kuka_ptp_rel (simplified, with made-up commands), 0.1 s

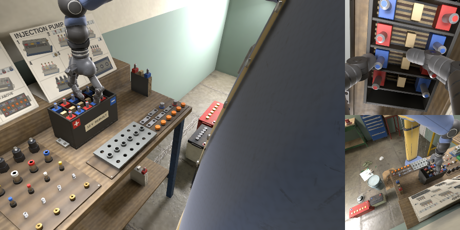R joints 97 44 -122 96 -62 2 140, 772 -343 991, 0 0 -100, 100 2 0, 67, tips 0 -51 176, 15 14 172, -15 62 178. Torso joints 913. Base. Camera 133 282 1565, 29 -74 -61, -90 -43 9

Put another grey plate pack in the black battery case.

GRIP(81.8)
SET_thumb({thumb_x 0.0, thumb_y -5.7, thumb_z 0.0})
SET_index({index_x 0.0, index_y 12.6, index_z 2.0})
SET_middle({middle_x 0.0, middle_y 5.9, middle_z 0.0})
